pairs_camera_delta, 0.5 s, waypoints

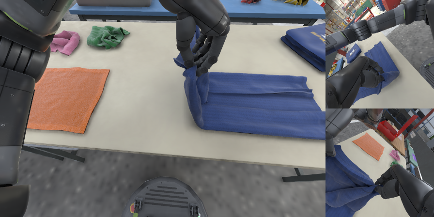R 81 -251 359, 1 53 85, -100 -7 6, 0, tips 16 38 124, 21 51 126, 3 48 125, -12 47 122, -28 49 109. L 60 -83 254, 2 53 85, -100 -7 6, 0, tips 16 -45 123, 24 -58 125, 4 -52 125, -12 -49 122, -28 -51 109. Base. Head 5 44. Camera 1192, -2 -53 -85

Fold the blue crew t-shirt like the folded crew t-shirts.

R: position x=+51 y=+18 z=+19 thumb thumb_x=+6 thumb_y=+43 thumb_z=-26 index index_x=-3 index_y=-28 index_z=-15 middle middle_x=+2 middle_y=-12 middle_z=-7 ring ring_x=+0 ring_y=-1 ring_z=-1 little little_x=+0 little_y=+1 little_z=+0 | L: position x=+50 y=+19 z=+18 thumb thumb_x=+6 thumb_y=-40 thumb_z=-26 index index_x=-4 index_y=+24 index_z=-12 middle middle_x=+1 middle_y=+11 middle_z=-7 ring ring_x=+0 ring_y=+0 ring_z=+0 little little_x=+0 little_y=+0 little_z=+0 | base forward=+0 left=+0 turn_left=+0.0
